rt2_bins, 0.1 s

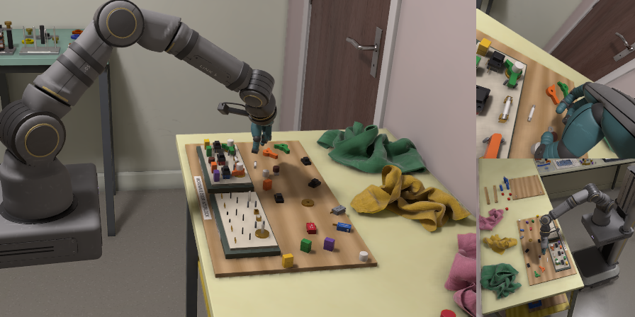R 557 153 70, -3 1 -100, 56 83 -1, 20, tips 14 16 91, 14 61 92, 5 36 62. Base. Camera 169 -1134 676, 23 88 -43, 97 -23 4

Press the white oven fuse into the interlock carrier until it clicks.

0 130 133 124 127 127 143 192 128 128 128 128 128 128 128 128 128 128 128 128
